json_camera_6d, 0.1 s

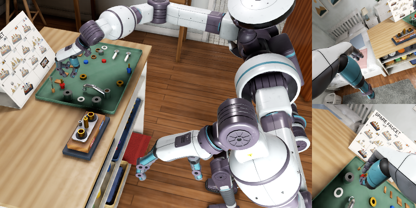R -411 -139 1514, -10 72 69, -99 -9 -4, 4, tips 22 39 152, 24 74 154, 8 54 91. L 38 176 837, -7 72 69, 100 9 1, 119, tips 21 14 152, 30 -130 154, 6 -130 154. Camera 1927, 6 -73 -68
{"right": {"position": [-0.411, -0.139, 1.514], "rotation": [-0.034, 0.686, -0.727, -0.995, -0.095, -0.043], "gripper": 0.004, "thumb": [0.022, 0.039, 0.152], "index": [0.024, 0.074, 0.154], "middle": [0.008, 0.054, 0.091]}, "left": {"position": [0.038, 0.176, 0.837], "rotation": [0.059, -0.684, 0.727, 0.996, 0.091, 0.005], "gripper": 0.119, "thumb": [0.021, 0.014, 0.152], "index": [0.030, -0.130, 0.154], "middle": [0.006, -0.130, 0.154]}}

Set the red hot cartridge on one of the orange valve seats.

{"right": {"position": [-0.428, -0.156, 1.537], "rotation": [-0.036, 0.686, -0.727, -0.993, -0.106, -0.052], "gripper": 0.010, "thumb": [0.021, 0.036, 0.153], "index": [0.023, 0.080, 0.155], "middle": [0.008, 0.054, 0.093]}, "left": {"position": [0.039, 0.176, 0.837], "rotation": [0.061, -0.684, 0.727, 0.996, 0.092, 0.004], "gripper": 0.119, "thumb": [0.021, 0.014, 0.152], "index": [0.030, -0.130, 0.154], "middle": [0.006, -0.130, 0.154]}}
